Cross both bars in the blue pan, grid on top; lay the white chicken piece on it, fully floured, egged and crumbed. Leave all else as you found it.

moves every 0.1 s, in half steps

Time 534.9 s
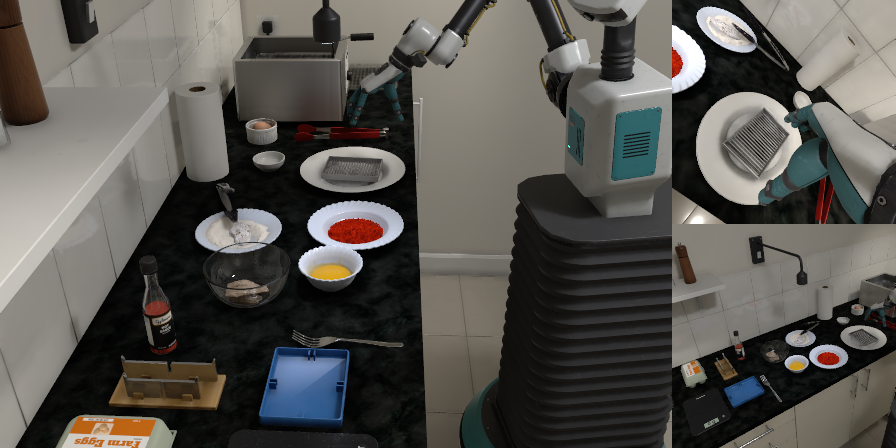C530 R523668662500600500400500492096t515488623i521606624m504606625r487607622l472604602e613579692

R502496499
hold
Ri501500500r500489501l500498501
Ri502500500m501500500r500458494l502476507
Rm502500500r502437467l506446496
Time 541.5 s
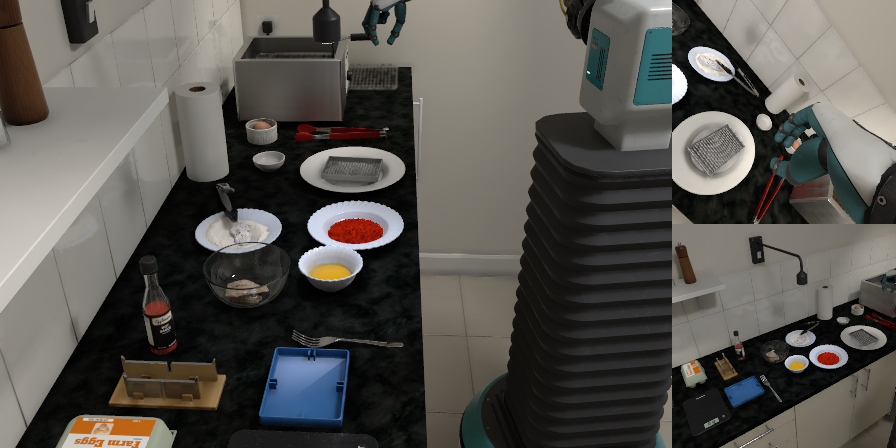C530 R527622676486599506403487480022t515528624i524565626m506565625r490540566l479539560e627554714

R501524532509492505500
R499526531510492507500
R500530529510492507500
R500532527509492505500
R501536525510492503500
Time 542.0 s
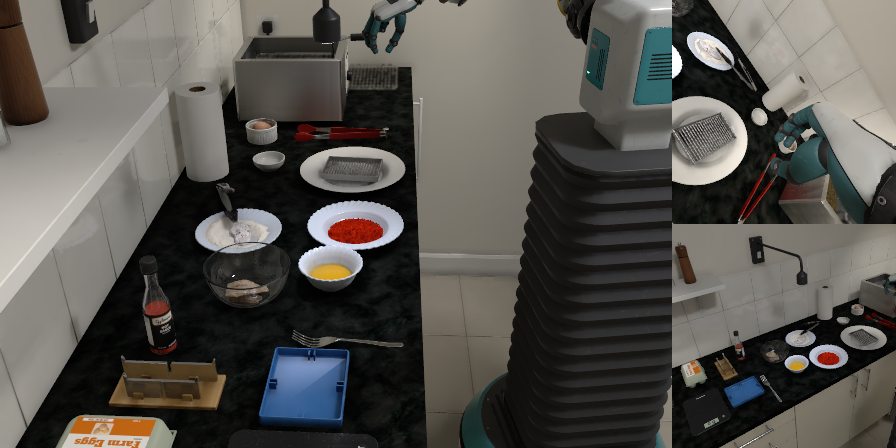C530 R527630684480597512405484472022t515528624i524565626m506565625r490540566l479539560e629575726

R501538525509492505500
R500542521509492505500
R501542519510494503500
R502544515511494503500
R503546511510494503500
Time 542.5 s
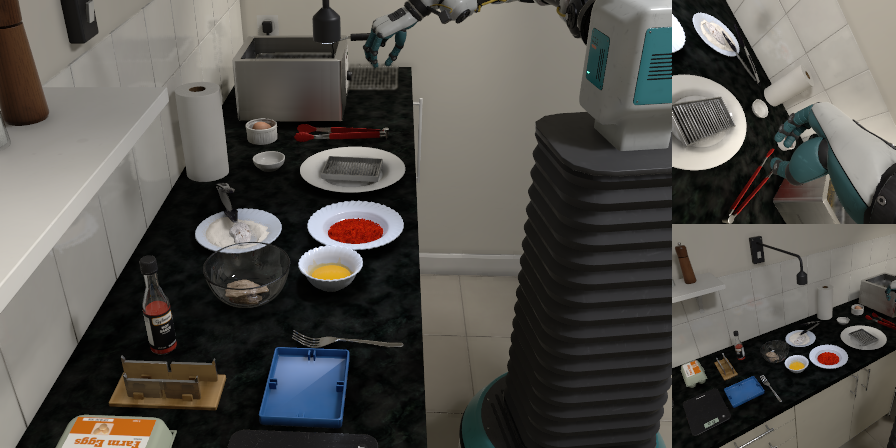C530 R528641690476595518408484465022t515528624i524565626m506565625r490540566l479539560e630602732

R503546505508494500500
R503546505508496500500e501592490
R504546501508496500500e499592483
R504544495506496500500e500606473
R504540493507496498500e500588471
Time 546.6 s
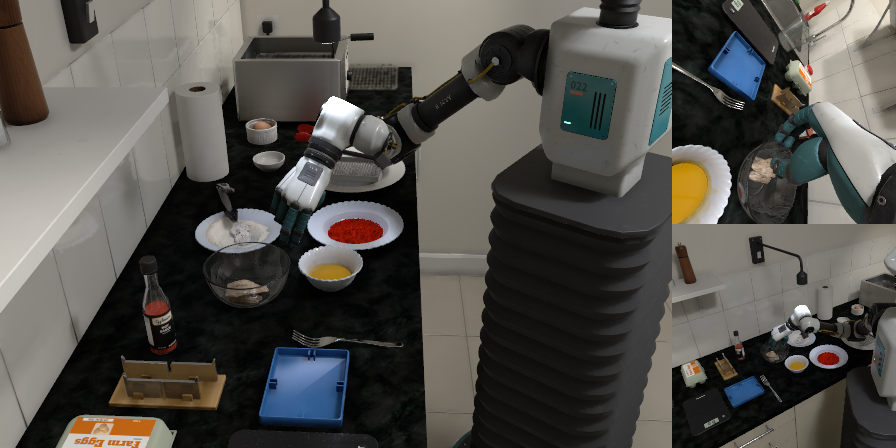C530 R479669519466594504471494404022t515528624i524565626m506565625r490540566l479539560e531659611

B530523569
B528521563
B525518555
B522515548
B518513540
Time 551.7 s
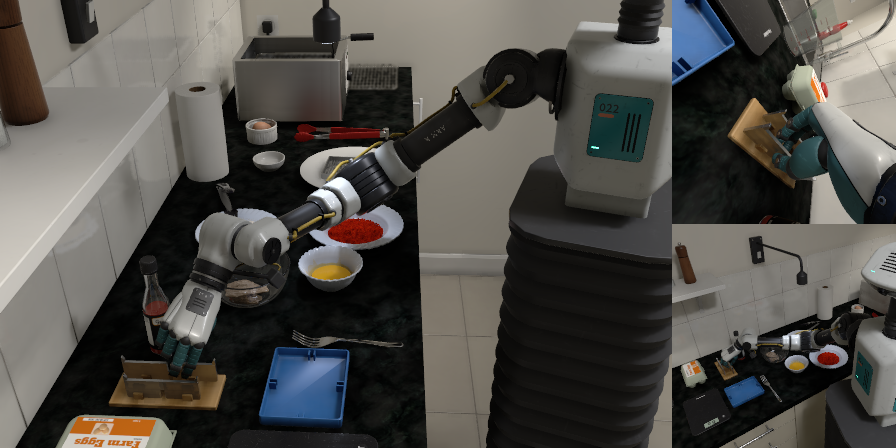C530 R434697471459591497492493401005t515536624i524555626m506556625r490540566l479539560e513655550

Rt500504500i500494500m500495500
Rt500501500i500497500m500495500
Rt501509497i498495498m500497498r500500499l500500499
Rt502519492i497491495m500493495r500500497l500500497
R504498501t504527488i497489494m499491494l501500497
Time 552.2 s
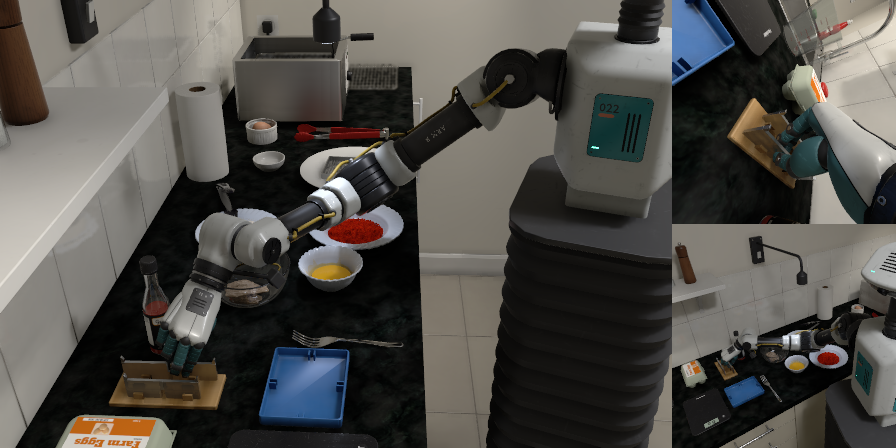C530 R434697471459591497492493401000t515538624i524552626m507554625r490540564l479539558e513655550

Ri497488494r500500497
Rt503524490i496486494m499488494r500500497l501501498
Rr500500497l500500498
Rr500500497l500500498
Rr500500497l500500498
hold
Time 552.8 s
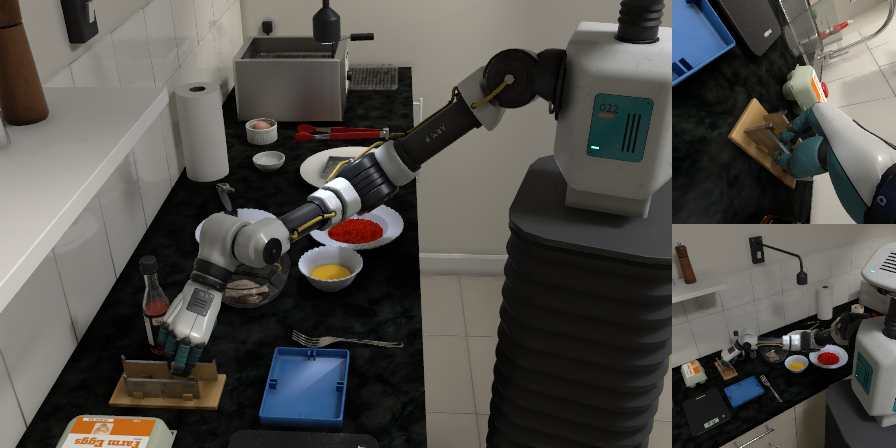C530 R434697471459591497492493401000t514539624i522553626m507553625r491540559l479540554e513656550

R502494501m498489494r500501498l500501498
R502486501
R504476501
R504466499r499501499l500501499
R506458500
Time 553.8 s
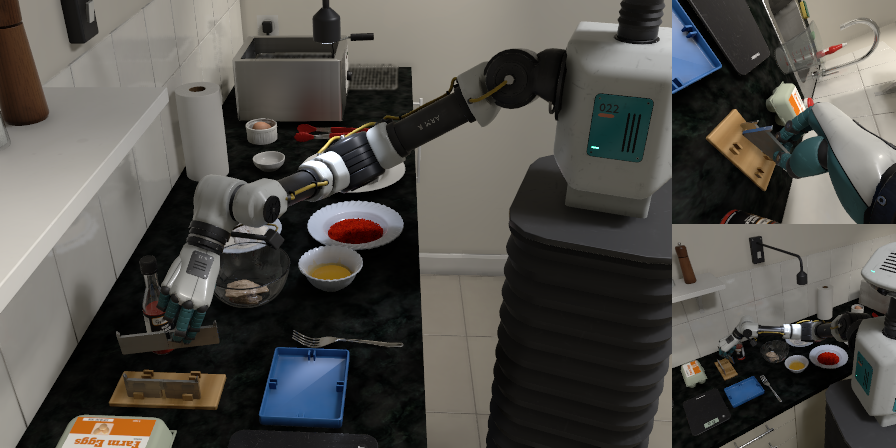C530 R436679471458590492507494400000t515538624i525551625m507554625r490542556l478542551e508647556

R531486501503452505500
R537496501503450505500
R542500500503450505500
R548502500505448506500
R554502500505446506500
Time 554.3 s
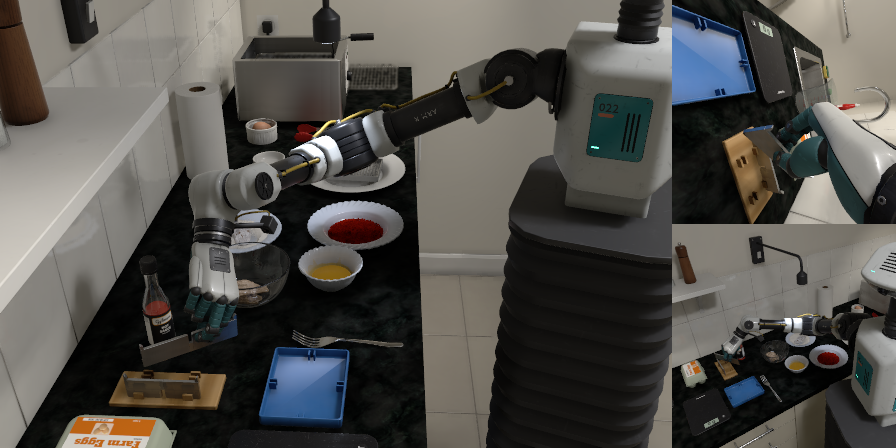C530 R446679470460589477548499412000t515539624i525552626m506554625r490543556l478542551e505641560

R563502500505444506500
R568504502505442506500
R572504503505442506500
R577506502503442505500
R582508504503442505500
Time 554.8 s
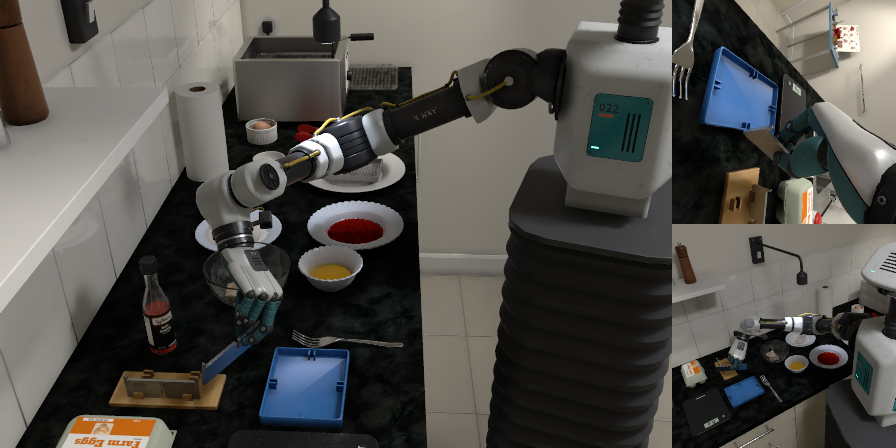C530 R463681470471588462584504446000t515539624i525552626m506554625r490543556l478542551e505640560

R584508507505442506500
R585508509504444507500
R583508510505448506500
R568506510503458503500
R548504508503472503500
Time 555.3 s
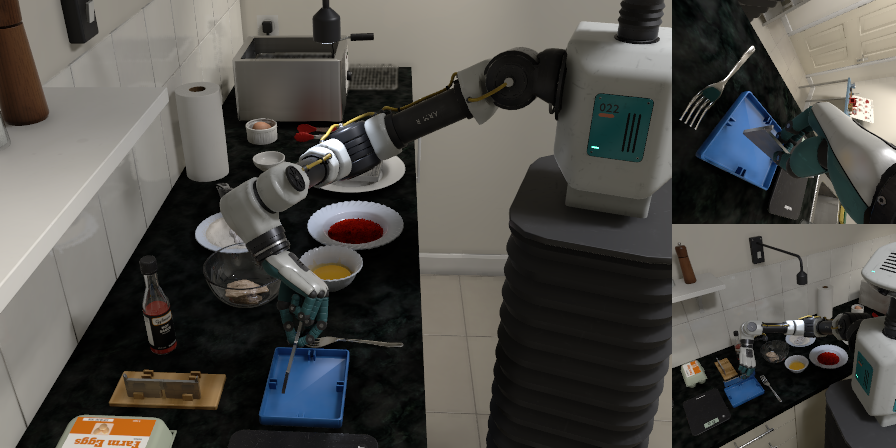C530 R482684472485588455599510486000t515539624i525552626m506554625r490543556l478542551e506643561

R525500506501484502500
hold
hold
Rt504525489
hold
hold
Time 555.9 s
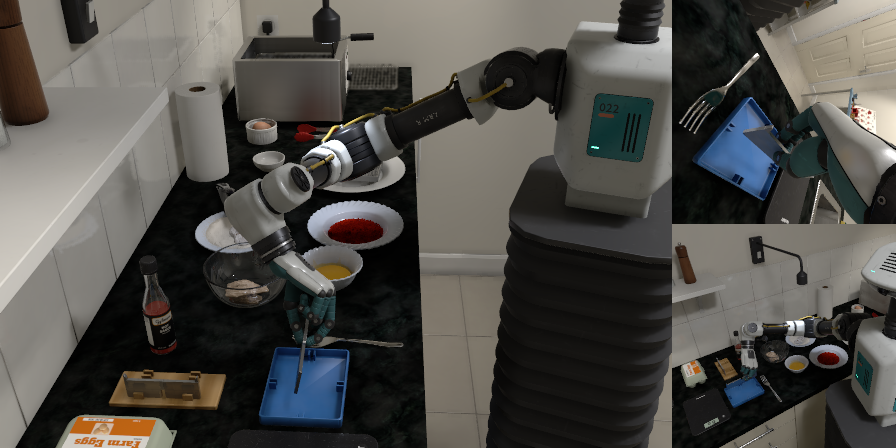C530 R484684472486588455599511491000t515539624i525552626m506554625r490543556l478542551e507644561

R504506499499502498500
R507516498
R509528497497504497500
R507530496496504499500
R507528498496504499500
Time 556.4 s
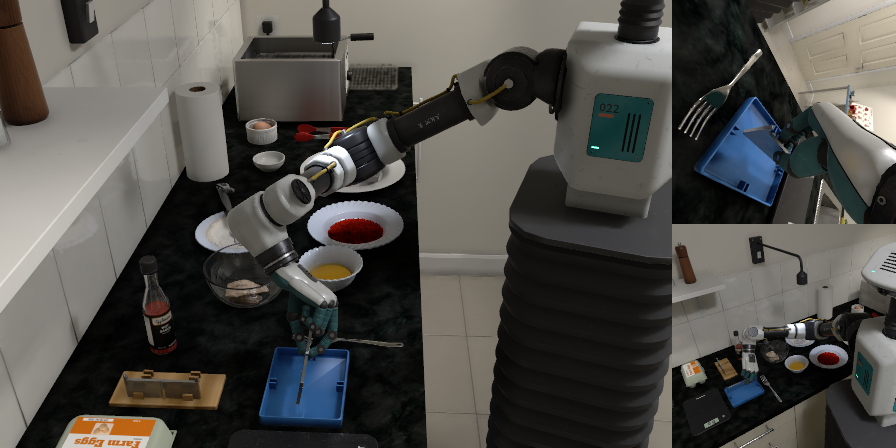C530 R485690471487587453599509488000t515539624i525552626m506554625r490543556l478542551e508646561

R507522498496504499500
R506512500
hold
hold
hold
R500500500498498499500
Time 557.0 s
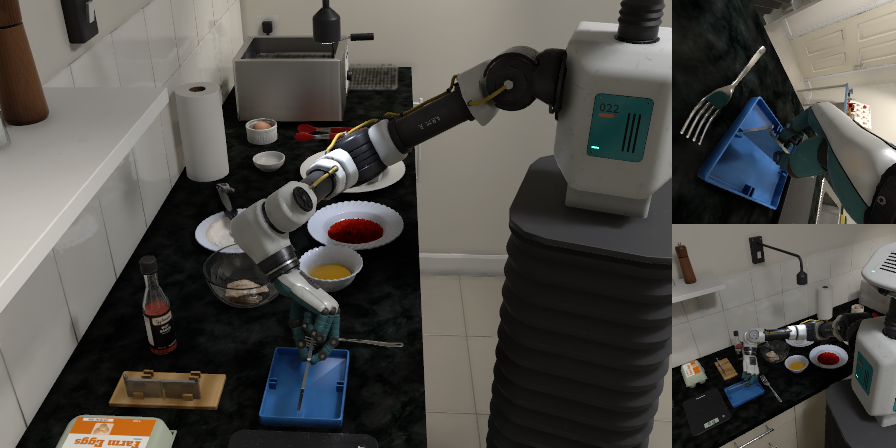C530 R486693471487587452599508486000t515539624i525552626m506554625r490543556l478542551e509647562

R500506500
R502506501496500501500
R504504501
R505500504498502501500
R505500504t505525489i496487494
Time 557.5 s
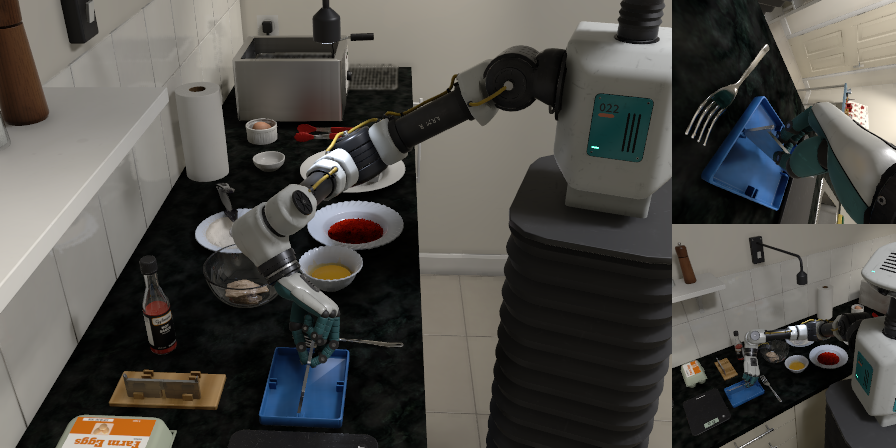C530 R486695472486586450599508486000t515539624i525552626m506554625r490543556l478542551e509647563

R505498504500504500500
R505500504
R503500505499502496500
R499500502498498491500
R496500501497496489500
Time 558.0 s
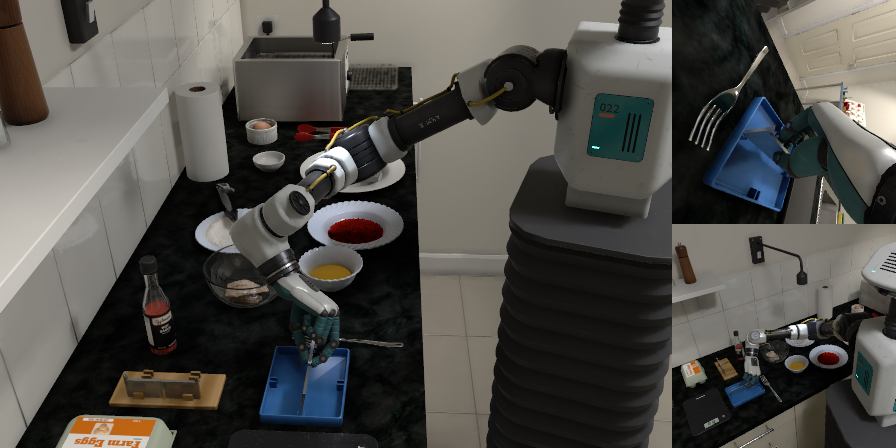C530 R486695472489586450599504485000t515538624i525551625m506554625r490543556l478542551e509647564

R498502499500496487500
R498500499500498492500
hold
R502498501
hold
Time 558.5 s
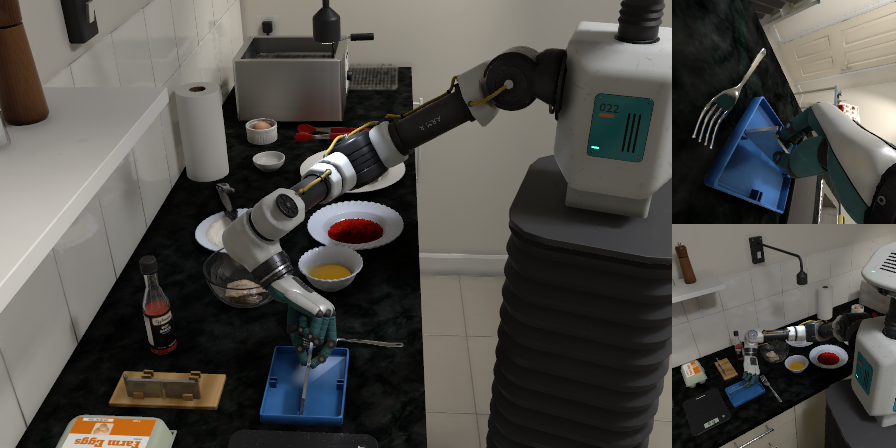C530 R486696472494586450599499487000t515538624i525551625m506554626r490543556l478542551e509648561

hold
R502492501497500503500
R502486501494498506500
R502482501491498510500
R504482499493498510500
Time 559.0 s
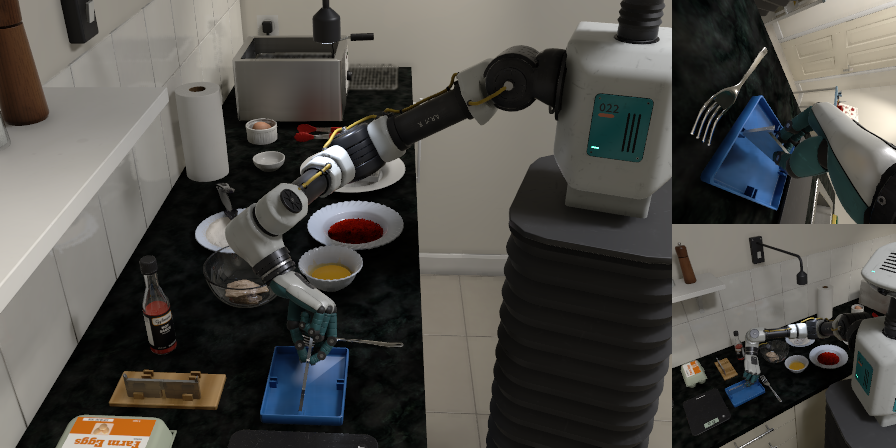C530 R485694472491584446599503487000t515538624i525551625m506554625r490543556l478542551e509646564

R504486499496498507500
hold
hold
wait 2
R502500501
R502504501502502501500t505525489m499487492
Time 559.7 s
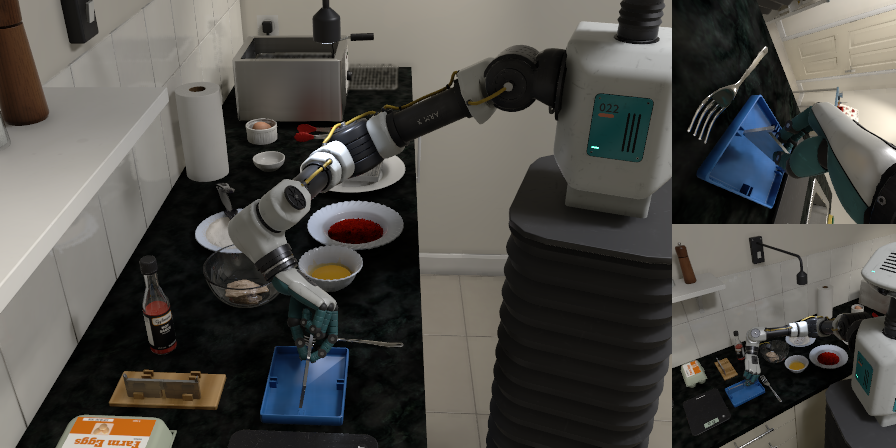C530 R486693472490583445599505488000t515538624i525551625m506554625r490543556l478542551e508644565

R503506503
R505504504502504501500
R505502504499504502500
R505500504
R505500504500502500500
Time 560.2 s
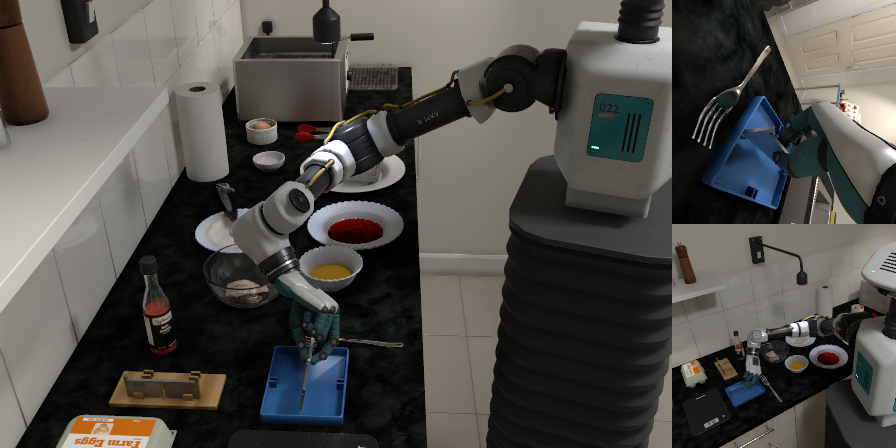C530 R486695473487583446599506486000t516538624i526551625m508553625r490543556l478542551e508644567

R505500504
R503500503499502496500
R499500502498500491500
R498500501499498489500
R498500499500496487500
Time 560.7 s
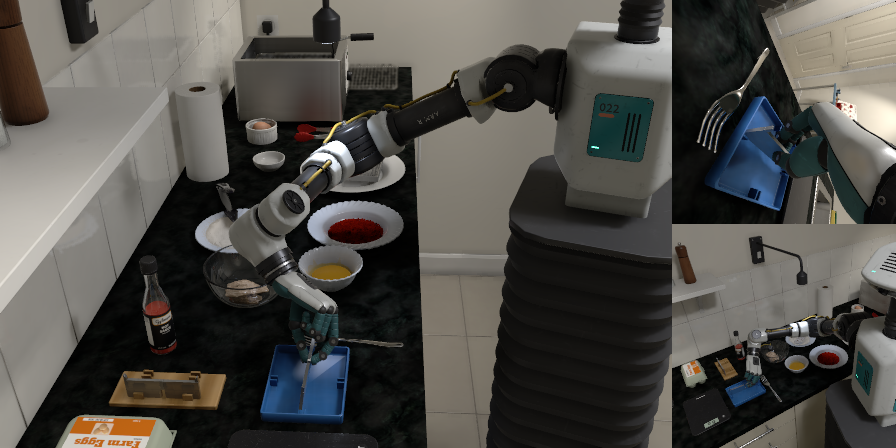C530 R486695474492584446599500485000t516538624i526551625m507553625r490543556l478542551e508644566

hold
R500498500
hold
hold
hold
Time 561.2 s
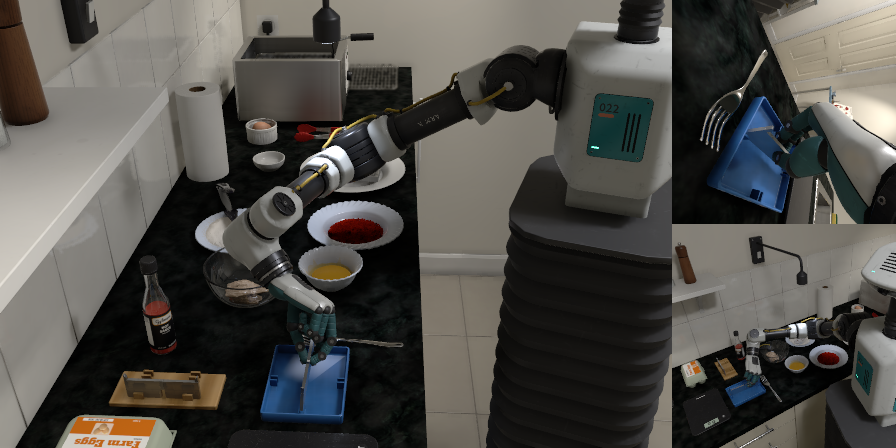C530 R486696474495584446599497486000t516538624i526551625m507553625r490543556l478542551e509646564

R502498501502500501500
R503498503504500501500
R503498503506498502500
R504498501
R504498499502496499500
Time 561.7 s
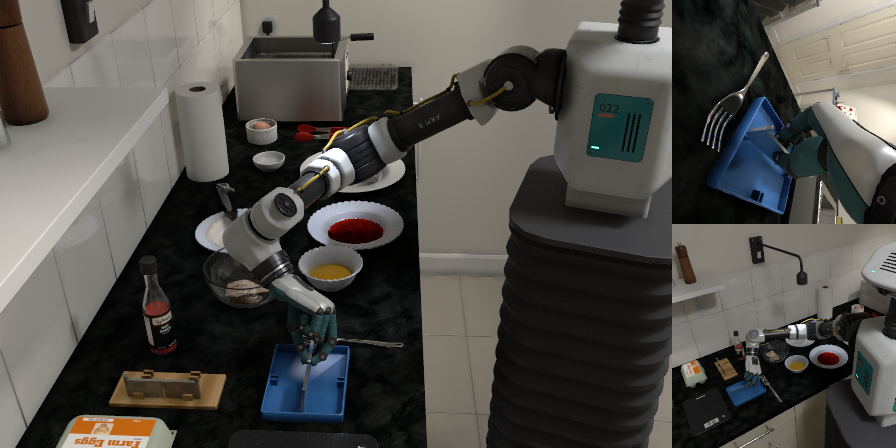C530 R486696474495585448599498487000t516538624i526551625m507553625r490543556l478542551e509647563

hold
hold
R502498501500502500500
R502498501502504501500
hold
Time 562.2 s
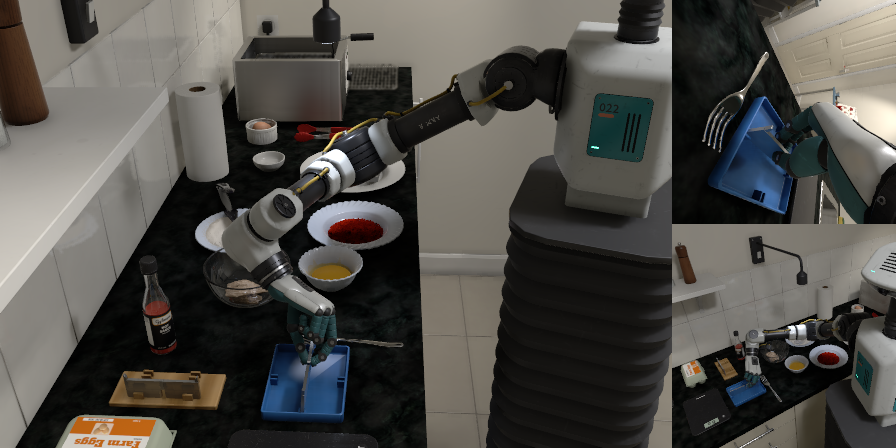C530 R486697474496586449599497487000t516538624i526551625m507553625r490543556l478542551e509647562

R502496499
R502498499500498500500
R504498499500496500500
hold
hold
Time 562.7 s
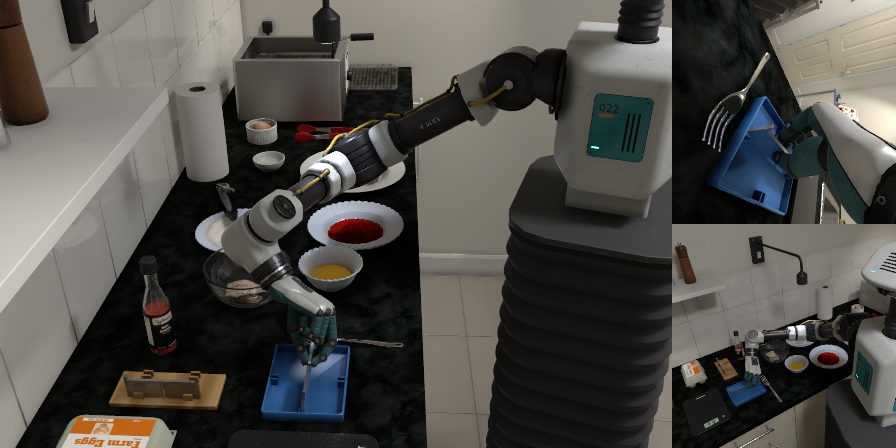C530 R486697474496586449599497488000t516538624i526551625m507553625r490543556l478542551e509648562

R502496499500502500500
R500498500502504501500
hold
R500498500501500496500t506525489m498488493
R501498498500498492500
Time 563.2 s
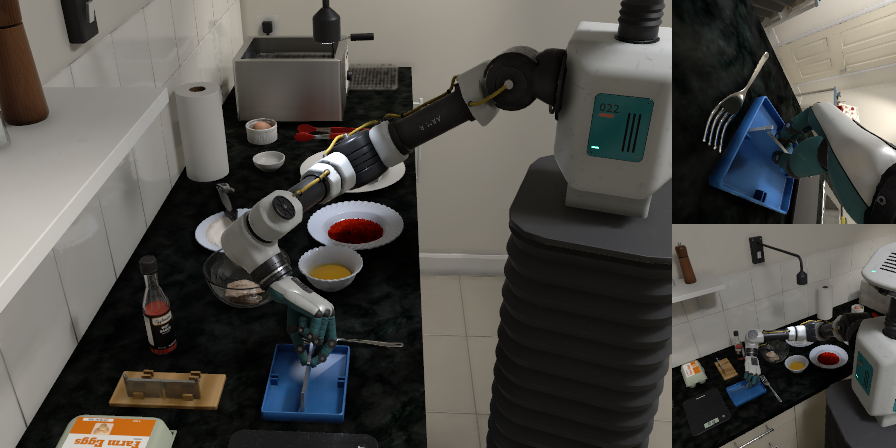C530 R486697474497587450599496487000t517538624i526551625m508553625r490543556l478542551e509648561

R501500498503498490500
R501502498504500493500
R501504498506500495500
R501502498506500495500
R502500499
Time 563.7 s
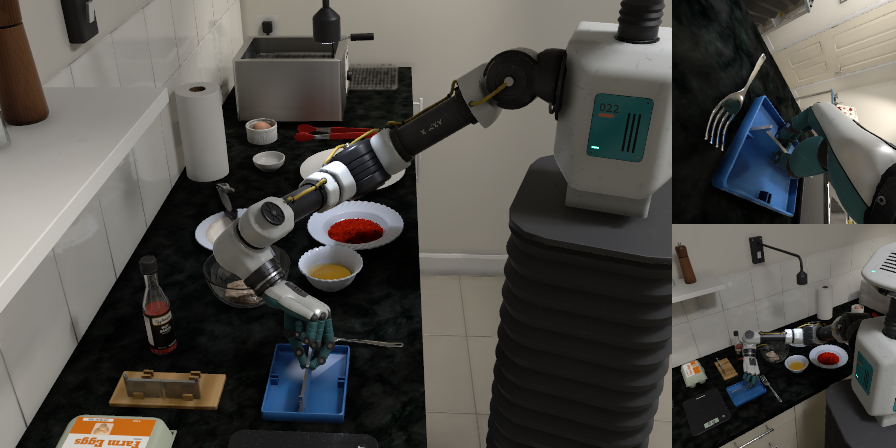C530 R485698474502588453599491487000t517538624i526552625m509553625r490543556l478542551e510651556

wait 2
Rt502513496i497494498m498494497
Rt501500500i500499500m500499500
Rt500498500i500502500m500502500
R502500499t500496500i501504500m501504500
Rt500491500i501512500m501511500r500499502l500499501
Rt499490500i500513500m499511500r500498506l500499504
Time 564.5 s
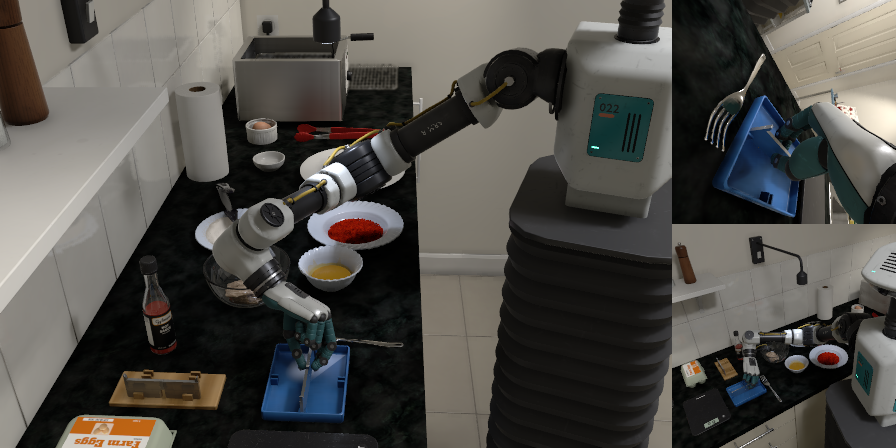C530 R485699473503589454599490487011t517532625i526557626m510559625r490542556l478541551e510651555

Rt499495500i499508500m498507501r500499504l500499503
Rt499500500i498503500m497502501r500499503l501499505
Ri498500500m498500500r500499505l500500503
Rl500500503
Rr500501503
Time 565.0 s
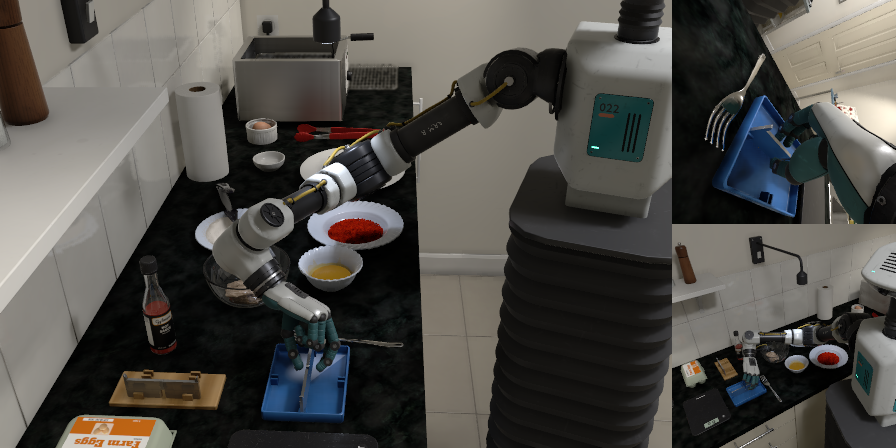C530 R485699473503589454599490487022t516528625i524565626m507565625r490540564l478540557e510651555

Rr500500502
Rr500500501l501500501
hold
Rl500499501
R502494501l500499501
R502482501
R502462501
R502434501
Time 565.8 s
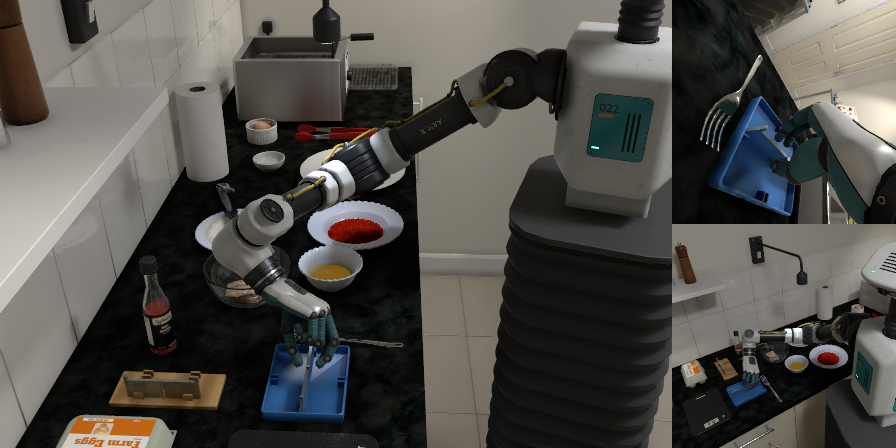C530 R485696474503589454599490487022t516528625i524565626m506565625r490540566l478539560e509650556

R499416498500502500500
R475416492502516501500
R450430485502532501500
R423456477502546499500
R410478473501556498500
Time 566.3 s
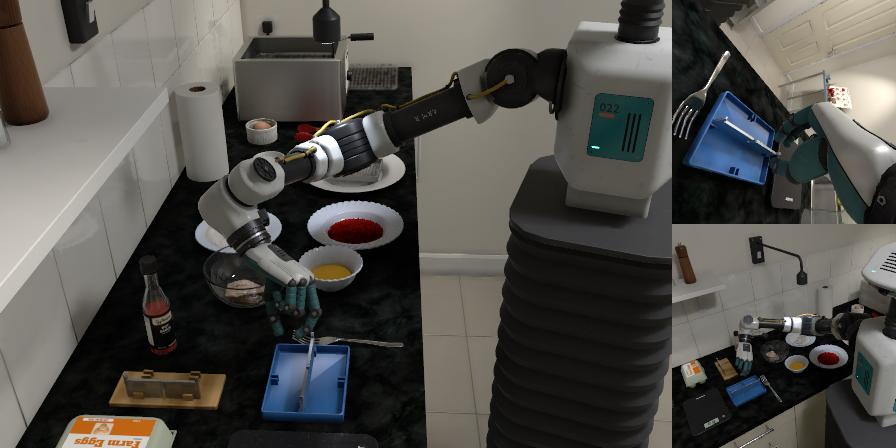C530 R476679471494589455595491469022t516528625i524565626m506565625r490540566l478539560e504641558

R402490470501562498500
R406494472502562501500
R410494473502562501500
R416494474502564501500
R423492477502562501500
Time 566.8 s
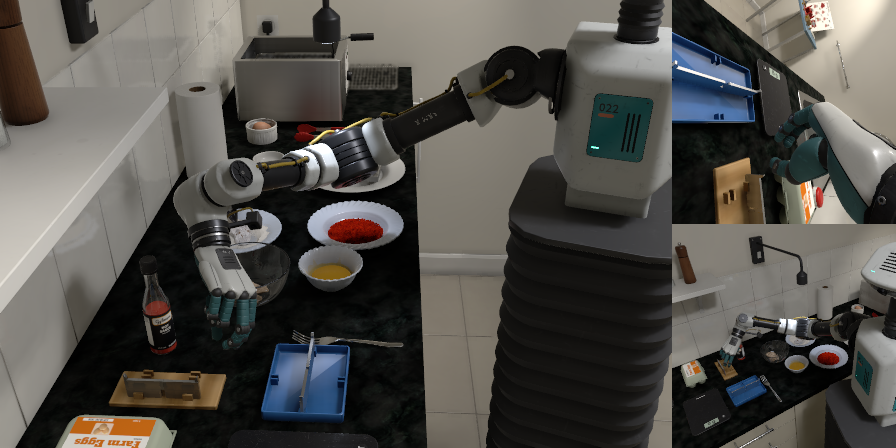C530 R451678465474590466566490425022t516528625i524565626m506565625r490540566l478539560e505642550

R432494477503562503500
R439494480503564503500
R449494482502564501500
R462494486502562501500
R474496488502560501500
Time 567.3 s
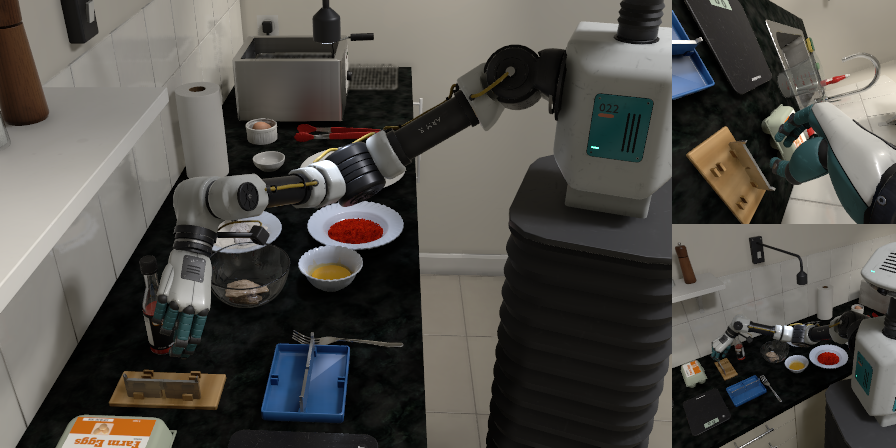C530 R436677461462591486518492402022t516528625i524565626m506565625r490540566l478539560e507647542

R486496490501548502500
R495496494501536502500
R501496498501520502500
hold
hold
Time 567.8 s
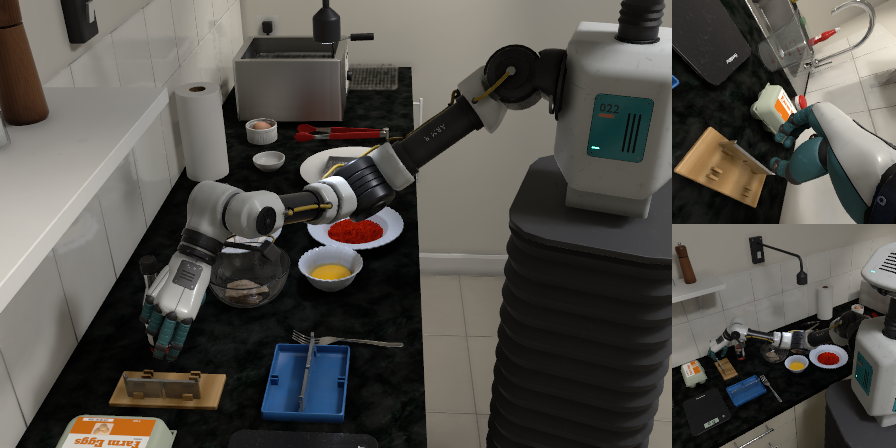C530 R433677460459591497492493401022t516528625i524565626m506565625r490540566l478539560e511652538

hold
R504510501
R504522501500498500500
R503544503
R503554503
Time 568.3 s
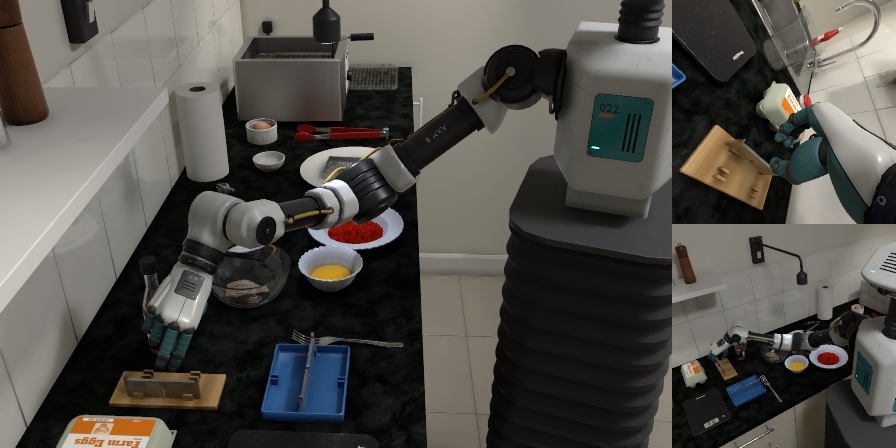C530 R433683460459591497493493401022t516528625i524565626m506565625r490540566l478539560e511653538

R503556503
R503544503
R504536501
R503532503
R504528501
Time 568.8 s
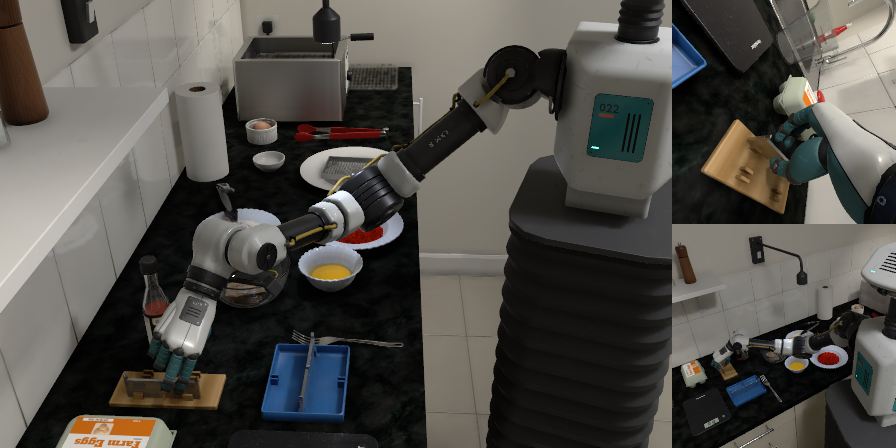C530 R433694460459591497493493401022t516528625i524565626m506565625r490540566l478539560e514657537

R504522501
R504512501
hold
hold
R502494501
hold
